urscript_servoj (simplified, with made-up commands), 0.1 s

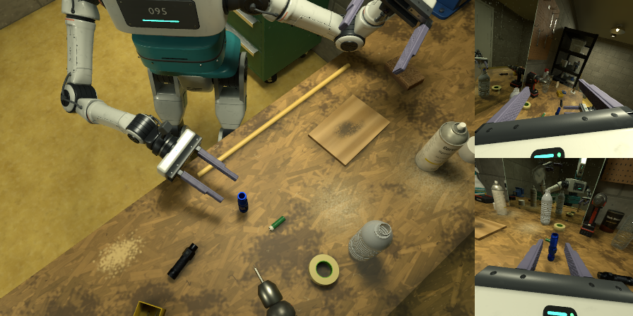R joints 51 7 -59 90 -132 36 1, 544 212 96, 42 86 -29, 90 -44 0, 56. L joints -3 60 81 106 -69 89 9, 339 500 393, 90 -42 -7, -35 -83 43, 128. Torso joints 343. Camera 856 328 934, -42 -10 -90, -11 99 -6
right: servoj([0.8968, 0.1258, -1.0301, 1.5726, -2.3086, 0.6341, 0.0184])
right: rq_move(143)
left: servoj([-0.0480, 1.0500, 1.4158, 1.8533, -1.2003, 1.5588, 0.1526])
left: rq_move(0)
set_torso([0.343])

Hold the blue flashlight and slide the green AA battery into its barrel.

right: servoj([0.8972, 0.1234, -1.0300, 1.5695, -2.3103, 0.6345, 0.0193])
